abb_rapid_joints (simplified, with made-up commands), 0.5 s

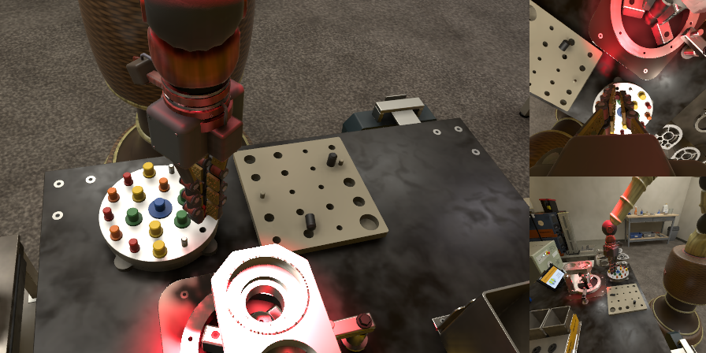R joints -18 23 34 84 0 38 -40, 593 188 90, 0 0 -100, 86 -52 0, 8. Torso joints 143. Base. Camera 920 265 547, -65 0 -76, -10 99 8
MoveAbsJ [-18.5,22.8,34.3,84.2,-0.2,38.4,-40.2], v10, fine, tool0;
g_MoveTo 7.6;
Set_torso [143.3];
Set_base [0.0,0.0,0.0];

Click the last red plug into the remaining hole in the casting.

MoveAbsJ [-17.2,23.2,36.4,85.0,4.8,32.8,-45.5], v50, fine, tool0;
g_MoveTo 0.0;
